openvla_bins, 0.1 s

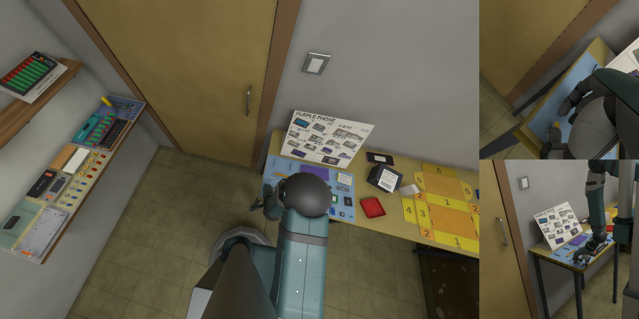R 141 198 901, 0 41 91, 15 -90 40, 10, tips 17 29 107, 18 65 108, 6 43 74. Base. Head 100 66. Camera 908, 0 -41 -91

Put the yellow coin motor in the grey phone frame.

128 128 128 128 128 128 12 129 132 128 129 124 128 128 128 128 128 128 128 128 128
